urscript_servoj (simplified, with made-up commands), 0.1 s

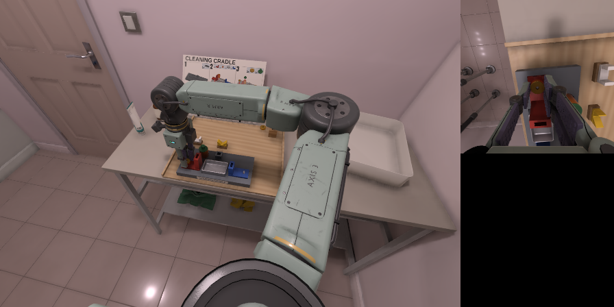R joints 18 100 -91 107 -81 86 0, 621 282 56, 0 0 -100, 100 -3 0, 23. Torso joints 549. Camera 232 21 570, 65 18 -74, 26 -96 0
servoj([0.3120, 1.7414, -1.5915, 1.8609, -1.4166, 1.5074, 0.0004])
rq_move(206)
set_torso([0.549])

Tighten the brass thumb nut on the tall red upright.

servoj([0.3131, 1.7468, -1.5984, 1.8585, -1.4103, 1.4919, 0.1611])
rq_move(212)
